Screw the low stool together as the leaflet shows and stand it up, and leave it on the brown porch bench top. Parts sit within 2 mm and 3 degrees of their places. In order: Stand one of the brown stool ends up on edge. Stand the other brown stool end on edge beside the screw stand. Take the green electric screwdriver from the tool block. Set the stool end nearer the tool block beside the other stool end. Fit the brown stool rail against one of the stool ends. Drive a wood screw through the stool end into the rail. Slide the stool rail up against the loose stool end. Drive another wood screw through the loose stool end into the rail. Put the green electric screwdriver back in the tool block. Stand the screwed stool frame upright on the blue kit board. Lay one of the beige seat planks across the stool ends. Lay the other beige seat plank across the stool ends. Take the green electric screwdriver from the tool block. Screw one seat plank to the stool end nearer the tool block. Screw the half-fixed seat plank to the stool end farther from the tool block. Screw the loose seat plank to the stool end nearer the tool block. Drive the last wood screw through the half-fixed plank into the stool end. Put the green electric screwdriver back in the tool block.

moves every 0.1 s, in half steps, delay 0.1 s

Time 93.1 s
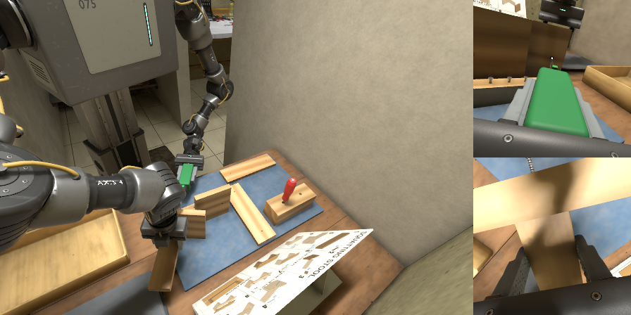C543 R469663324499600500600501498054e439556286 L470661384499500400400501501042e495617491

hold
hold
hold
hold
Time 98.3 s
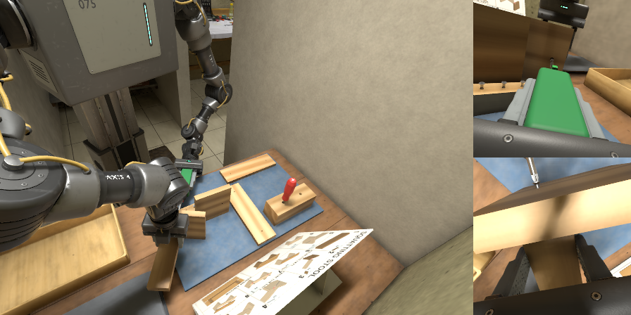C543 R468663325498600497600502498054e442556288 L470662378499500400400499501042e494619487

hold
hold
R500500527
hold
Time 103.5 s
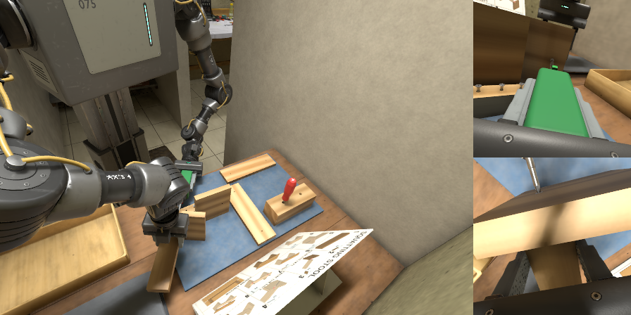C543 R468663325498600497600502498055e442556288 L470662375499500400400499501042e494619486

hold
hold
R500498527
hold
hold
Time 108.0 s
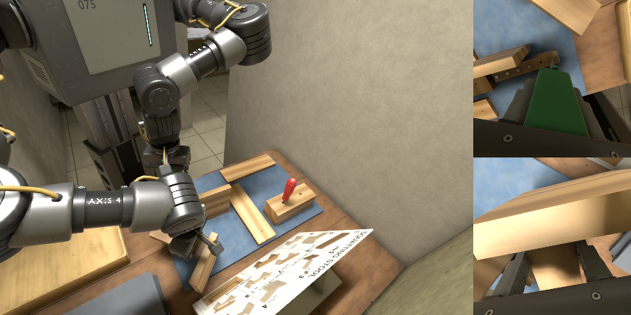C543 R488655322503598517459517410055e435562285 L468629355501600500400501501042e513533385

R510500497493538508500
R511502495492538506500
R512504492492540506500
R514504493490540507500
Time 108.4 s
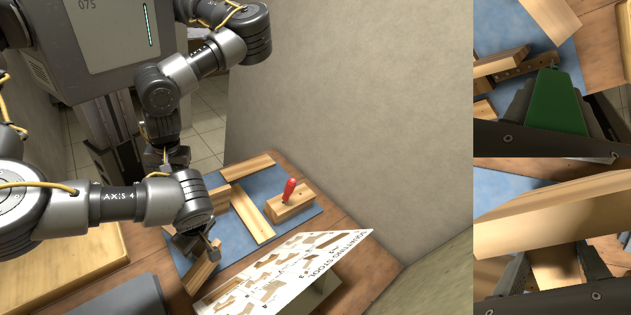C543 R490656321502599512435510425055e438564288 L468629355501600500400501501042e513533385

R513504491490538507500
R513506491489536505500
R515510490489534505500
R519512493491532505500
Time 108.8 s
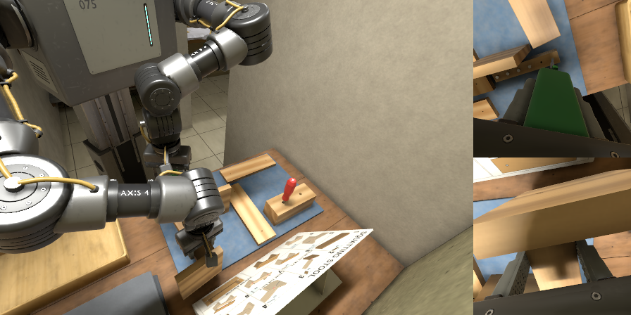C543 R493658319500600505417502444055e443565292 L468629355501600500400501501042e513533385

R525516501493522504500
R527518509496510502500
R522514512
hold
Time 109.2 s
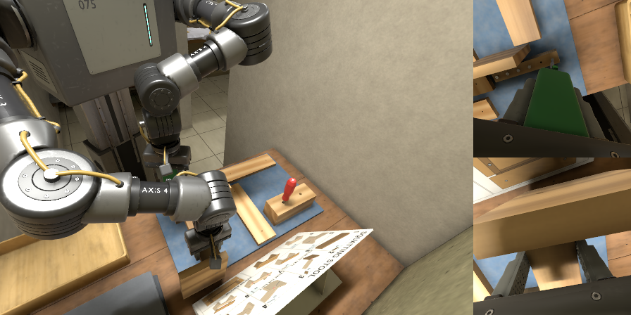C543 R498661320498600502412500453055e448568298 L468629355501600500400501501042e513533385

hold
hold
hold
hold
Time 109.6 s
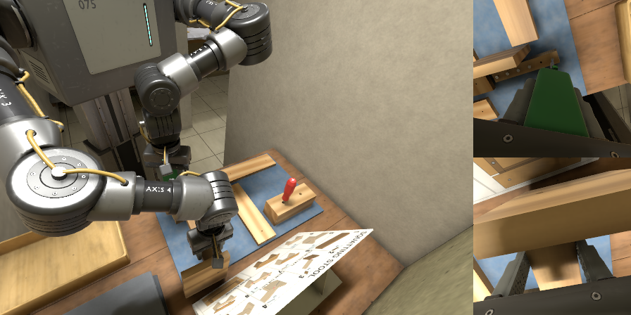C543 R498662320499600502412500452055e448568298 L468629355501600500400501501042e513533385

R501498502
L499496503
hold
hold
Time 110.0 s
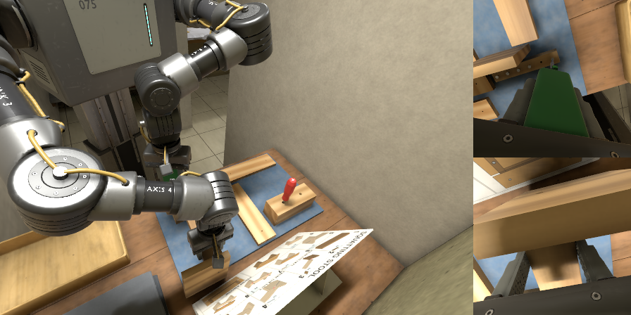C543 R498662320499600502412500452055e448568298 L468628355501600500400501501042e513533385

L499500503
L499510503
L497518504
L497522504
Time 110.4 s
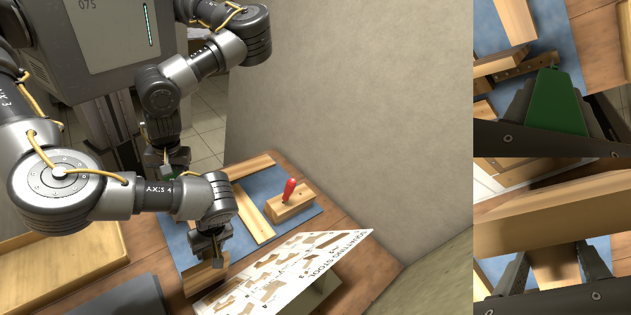C543 R498662320499600502412500452055e448568298 L468631355501600500400501501042e513535385

L497520504
L499516503
L498512501
hold
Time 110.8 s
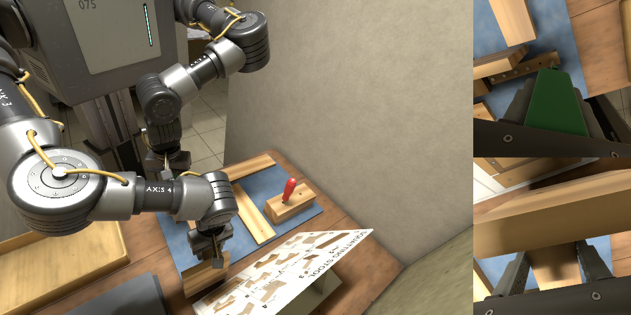C543 R498662320499600502412500452055e448568298 L468634356501600500400501501042e513537385

hold
hold
hold
hold
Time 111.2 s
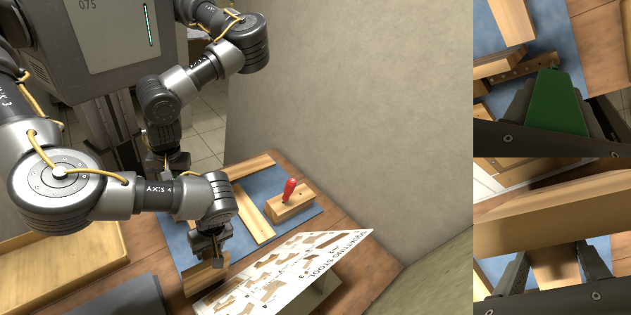C543 R498662320499600502412500452055e448568298 L468635356501600500400501501042e512538385

hold
hold
L501496502
L500484500
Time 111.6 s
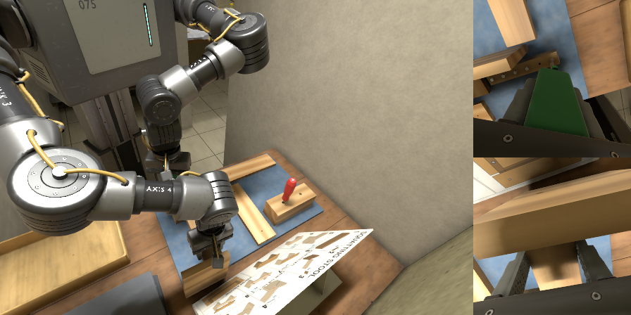C543 R498662320499600502412500452055e448568298 L468635356501600500400501501042e513538385

L500470500
L498458501
L498452501
L489450501493504504500
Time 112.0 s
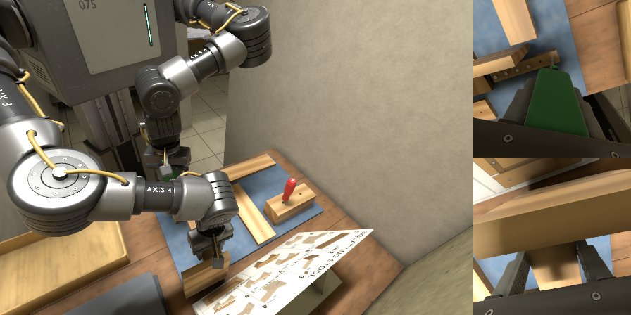C543 R498662320499600502412500452055e448568298 L468628356501600500400501501042e513533385

L480452501483508511500
L475466504474512515500
L474480506469512518500
L478494514466508522500
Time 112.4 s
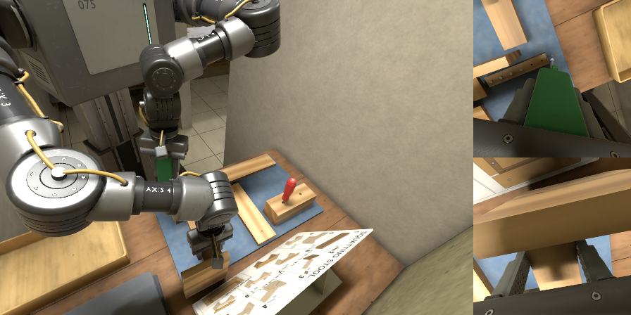C543 R498662320499600502412500452055e448568298 L463621356491598484401493509042e521531391

L485502519466504522500
L495510525466500522500
L501516533466496522500
L507522541466492522500
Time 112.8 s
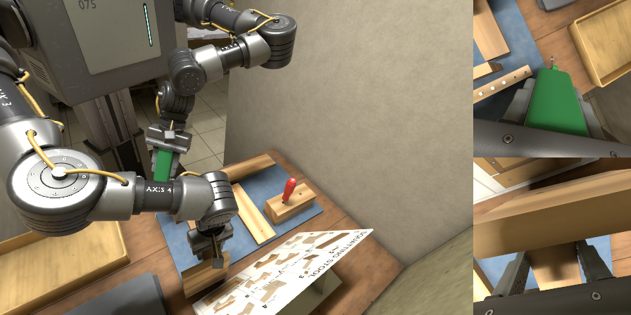C543 R498662320499600502412500452055e448568298 L461623360477589461403480513042e535544405

L513526547465488520500
L516530554466484517500
L517532561465480515500e517666724
L517532561469480509500e481658736
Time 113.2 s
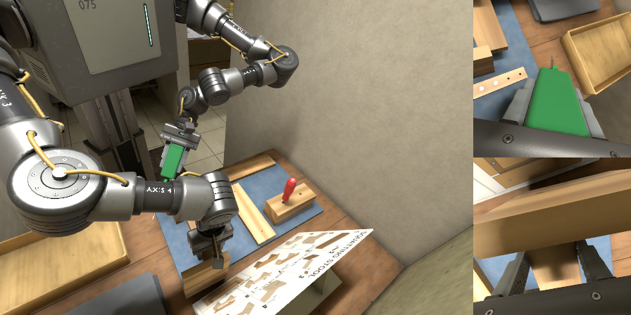C543 R498662320499600502412500452055e448568298 L464628370472574439405471509042e544573440

L519534560471480506500e440646741
L519534555471480501500e406622727
L519534555472478498500
L520534557472476494500
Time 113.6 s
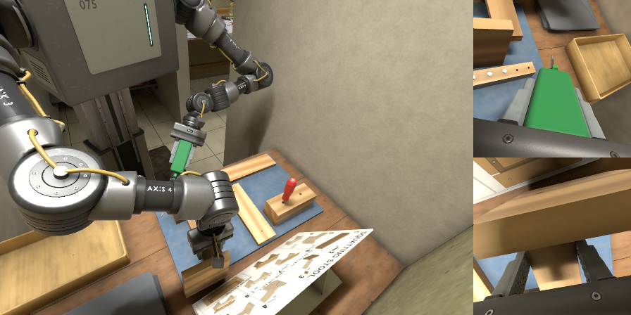C543 R498662320499600502412500452055e448568298 L468636382480561423405470501042e528597484

L521538559471474492500
L521540559470472489500
L518540558470472486500
L515538555471472483500
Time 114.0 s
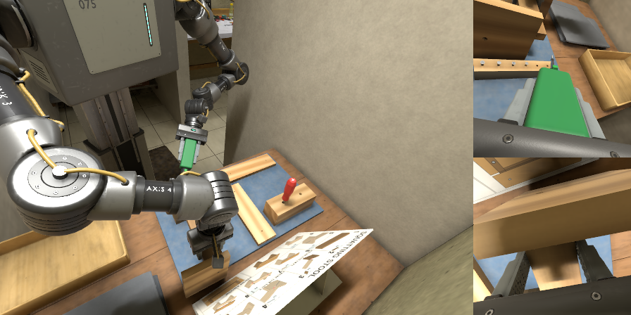C543 R498662320499600502412500452055e448568298 L472644394499545411404476489042e507603509

L515536551472472480500
L513536547471472479500
L512536541473472478500
L510534538475474477500e429530498
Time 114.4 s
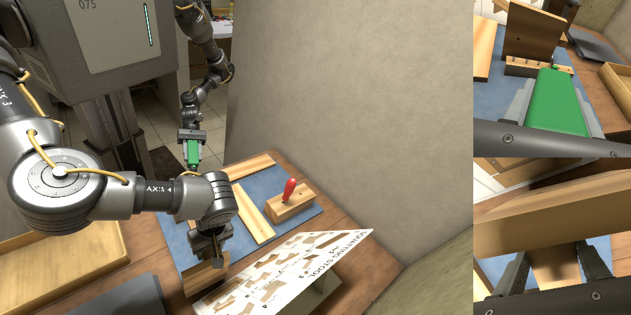C543 R498662320499600502412500452055e448568298 L476652404522527406405486474042e491607516

L509534531477474476500
L509532527478474475500
L509530522479476477500
L510524515483480480500
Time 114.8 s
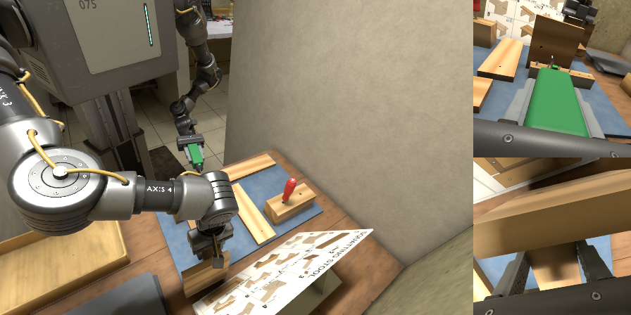C543 R498662320499600502412500452055e448568298 L478659411541508409409497459042e477613513

L511516499488486486500
L511508486494492492500
L509502487
hold
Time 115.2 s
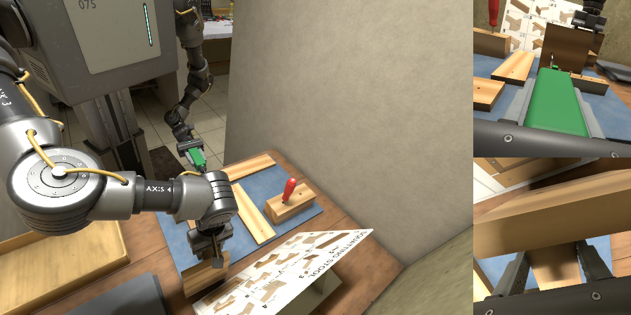C543 R498662320499600502412500452055e448568298 L480661410548501412412501452042e470617508

hold
hold
hold
hold
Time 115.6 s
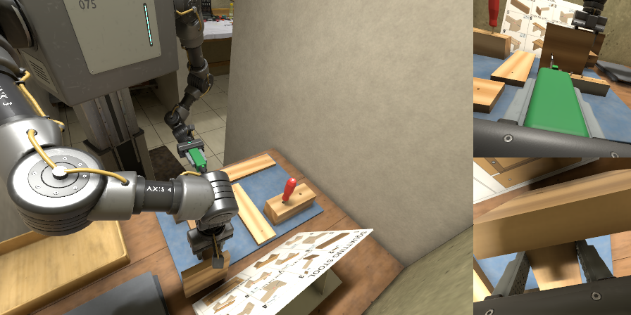C543 R498662320499600502412500452055e448568298 L480661410548501412412501452042e470617508

L499500498
hold
hold
R501496502 L499498498
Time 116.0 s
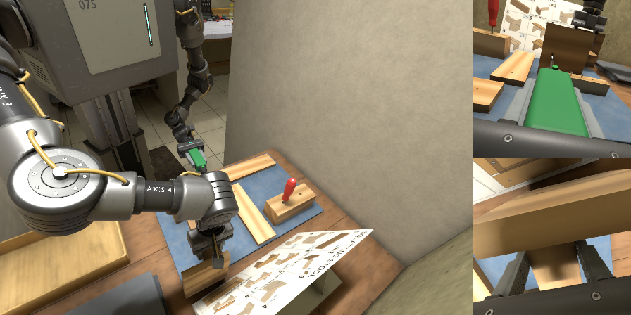C543 R498662320499600502412500452055e448568298 L480661409547501412412501453042e470617508

R513498507 L501498493
R525498514 L505498488
R537498520 L509500487
R541498524 L511500486
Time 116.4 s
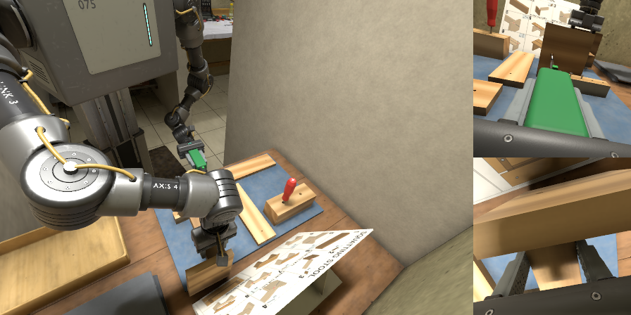C543 R502662323498600503412500452055e452568303 L481661407547500412412501453042e471617507

R544500525
R544500525
R543498523
R544498525
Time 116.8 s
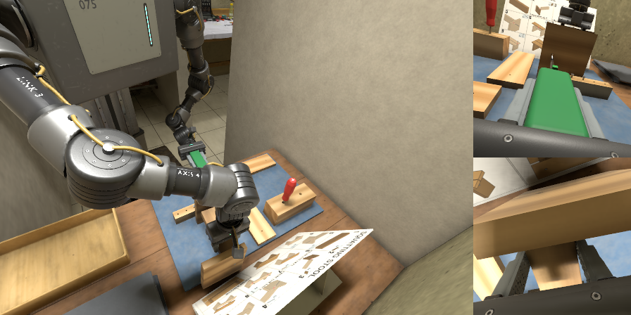C543 R511663328498600503412500452055e460567313 L482661406547501412412500453042e471618506

R544498525
R543500523 L500500500497500499500
R533498521
R522498520
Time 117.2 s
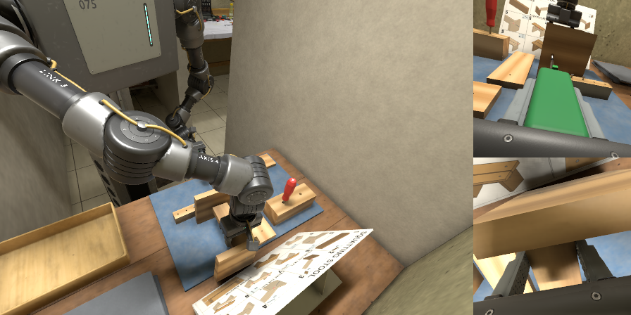C543 R520663332498600503412500452055e467567326 L482662406547500412412500453042e471618505

R508498512
hold
R499498498
hold
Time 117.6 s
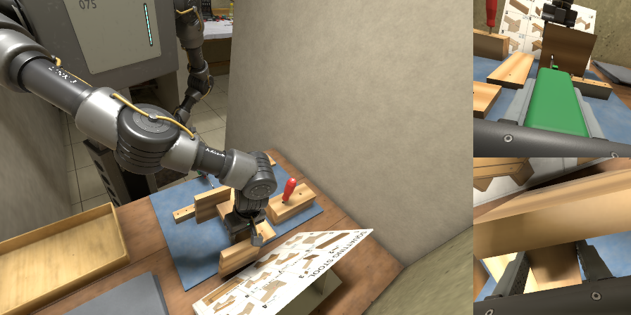C543 R521663334499600502412500452055e468567329 L482662406547500412412500453042e471618505

hold
hold
R500496504
R501496506 L499496498
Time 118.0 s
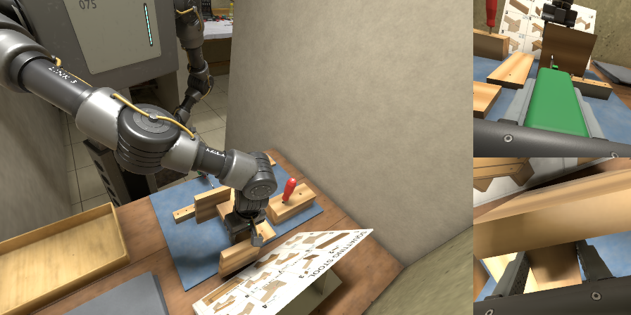C543 R521663334499600502412500452055e468567329 L482662406547500412412500453042e471618505

L500496496
L502498495
L504500494
R499496503 L503498492
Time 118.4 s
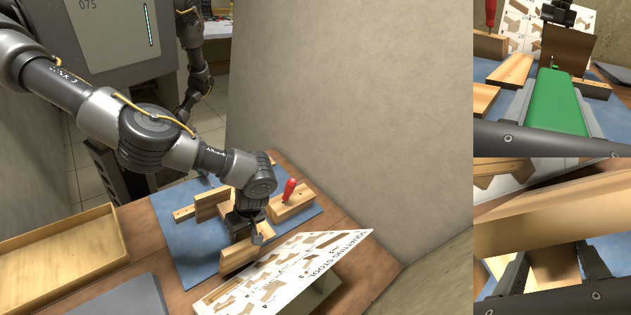C543 R521663335499600502412500452055e468567330 L483662405547500412412500453042e471618505

R497496504 L504498489
L505498488
L507500487
L507498487
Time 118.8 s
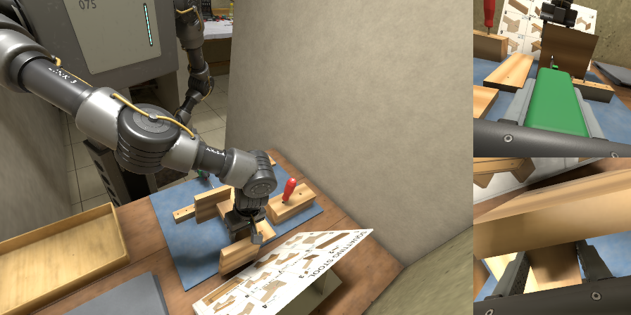C543 R521663335499600502412500452055e468567329 L484662403547500412412500453042e472619503

L504498491
R498498501
hold
hold
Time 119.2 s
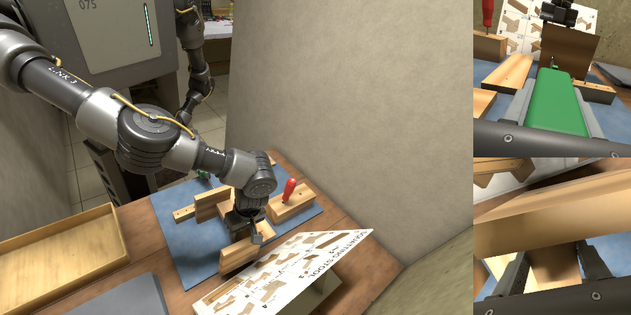C543 R521663335499600502412500452055e468567329 L485662402547500412412500453042e472619503

hold
L502498495
L504498491
R496496506 L506498486
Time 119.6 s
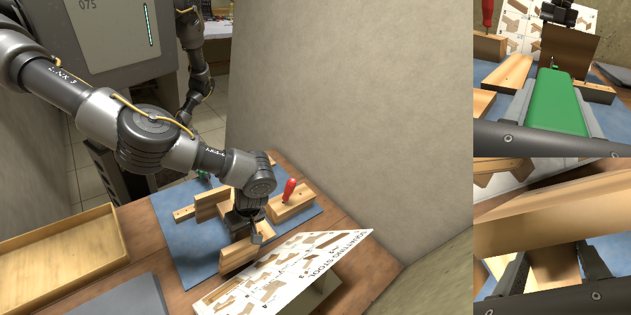C543 R521663335499600502412500452055e468567329 L485661401547500412412500453042e473619502

R493496513 L506500486
R488498522500500500500 L509498482
R487500527 L512496476
R486500530 L514496475
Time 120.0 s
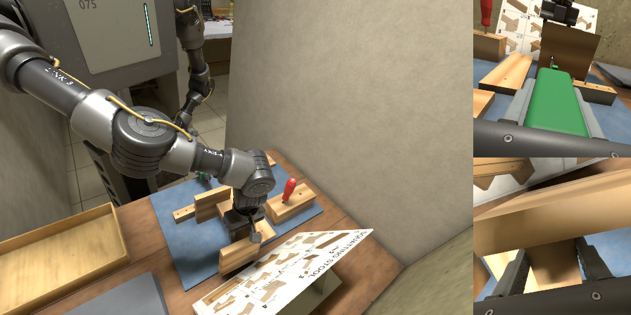C543 R521663335501600499411500453055e466567326 L485662400547500412412500453042e473619502

L516494474
hold
hold
L516494474
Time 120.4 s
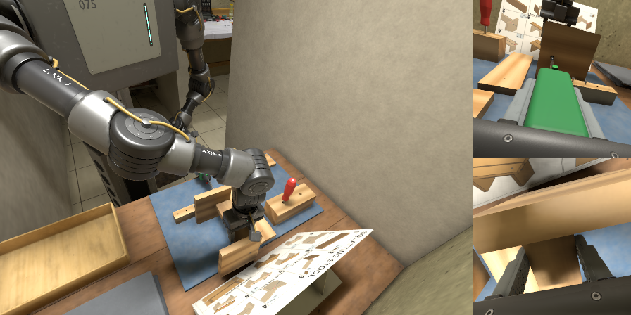C543 R521662335501600498412500453054e466567325 L485662400547500412412500453042e473619501

hold
R487502531508498507500 L516494474
L516494474
hold
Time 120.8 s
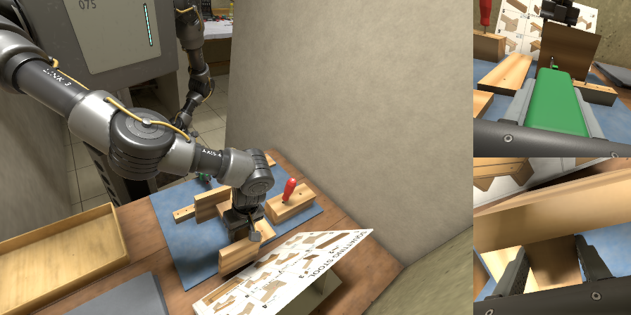C543 R521662335501600498412500453054e467567326 L485662399547500412412500453042e473620501

L516494474
hold
L516494474
L516494474
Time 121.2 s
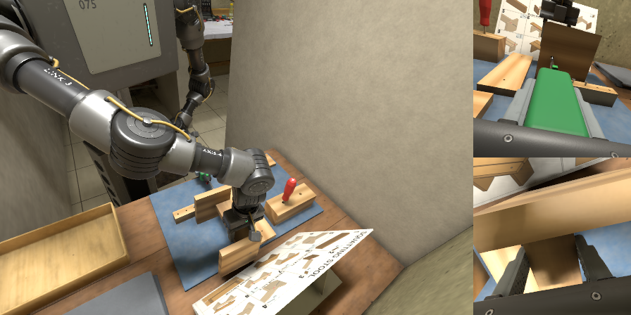C543 R521662335501600498412500453054e467567326 L486662399547500412412500453042e473620501

hold
hold
hold
hold
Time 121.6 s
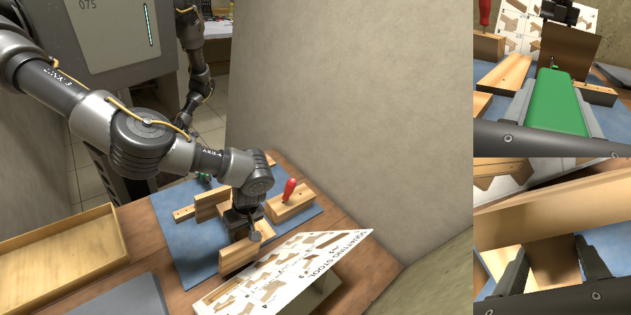C543 R521663335501600498412500453054e467567326 L486662399547500412412500453042e473620501

R489500530506500508500 L515496477
L515496477
hold
L513494478
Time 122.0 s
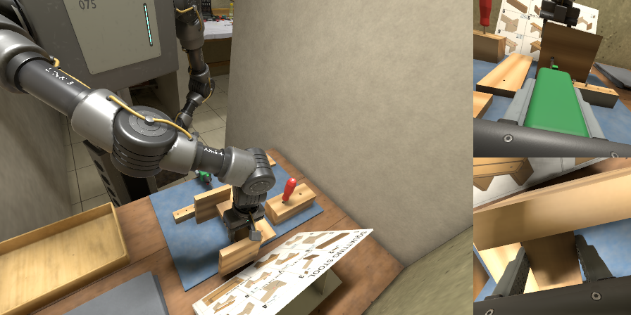C543 R521663335500600498412499453054e467567327 L486662398548499412412499452042e473620500

L512494476
hold
R489500530 L513496478
R489500530506498508500 L513496478
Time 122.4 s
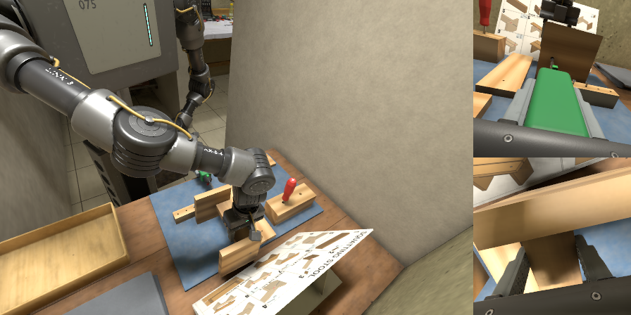C543 R521663335500600498412499453054e467567327 L486662398548500412412499452042e473620500

hold
L513494478
L515494477
hold
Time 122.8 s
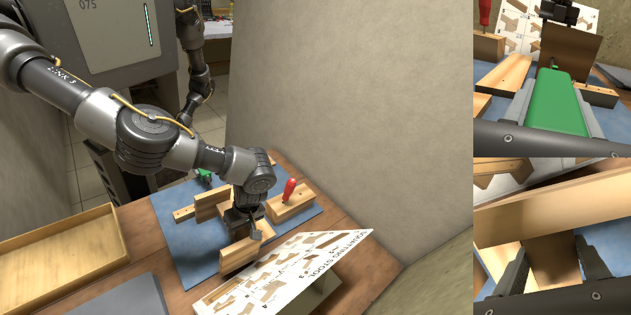C543 R521663335499600498412498453054e468567328 L486662398548500412412499452042e473620500

hold
hold
L513496478
R488500529
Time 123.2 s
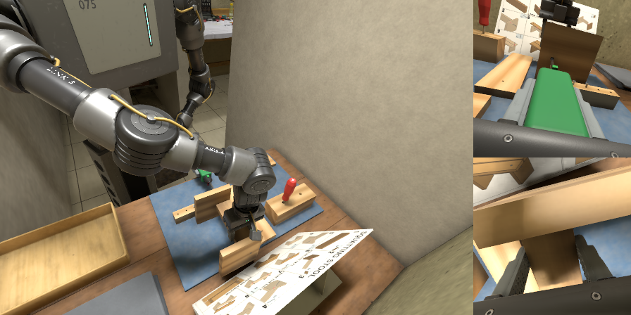C543 R521663335499600498412498453054e468567328 L487662397547500412412499453042e473620500

hold
R488500529506500508500 L513494478
hold
hold
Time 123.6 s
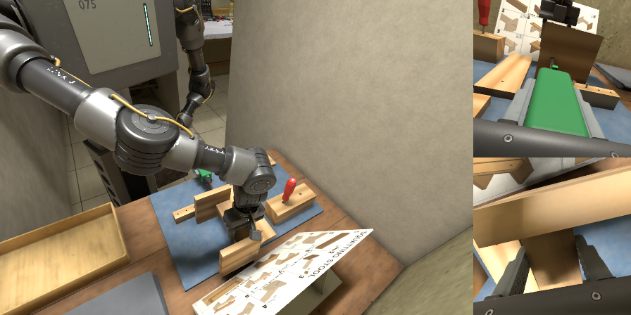C543 R521663335499600498412498453054e468567329 L487662397548500412412499452042e473620500

R489500530
L513496478
hold
hold
